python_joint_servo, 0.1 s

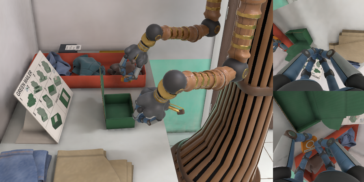R joints -13 -6 -20 110 -25 -80 95, 565 -38 161, 53 -11 -84, 36 -87 34, 27, tips 0 -44 177, 0 -8 168, -7 3 170, -53 2 180. L joints 14 -2 25 111 36 -105 -84, 517 398 198, 36 -43 -83, -45 70 -55, 0, tips 0 7 179, 11 -1 181, 3 -12 181, -7 -4 179. Torso joints 589. Base. Camera 628 1433 976, -8 -84 -53, -100 8 2
right.servo_j([-0.227, -0.107, -0.349, 1.922, -0.429, -1.401, 1.649])
right.gripper.move(0.027)
right.move_thumb(0.000, -0.044, 0.177)
right.move_index(0.000, -0.008, 0.168)
right.move_middle(-0.007, 0.003, 0.170)
right.move_ring(-0.053, 0.002, 0.180)
left.servo_j([0.249, -0.031, 0.433, 1.933, 0.629, -1.830, -1.465])
left.gripper.move(0.000)
left.move_thumb(0.000, 0.007, 0.179)
left.move_index(0.011, -0.001, 0.181)
left.move_middle(0.003, -0.012, 0.181)
left.move_ring(-0.007, -0.004, 0.179)
torso.move(0.589)
base.move(0.000, 0.000, 0.000)

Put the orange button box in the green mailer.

right.servo_j([-0.282, -0.069, -0.407, 1.853, -0.447, -1.348, 1.649])
right.gripper.move(0.013)
right.move_thumb(0.000, -0.041, 0.176)
right.move_index(-0.010, 0.000, 0.161)
right.move_middle(0.001, -0.009, 0.161)
right.move_ring(-0.049, -0.001, 0.179)
left.move_thumb(0.000, -0.020, 0.160)
left.move_index(-0.031, 0.000, 0.149)
left.move_middle(0.000, 0.029, 0.149)
left.move_ring(0.030, 0.000, 0.150)
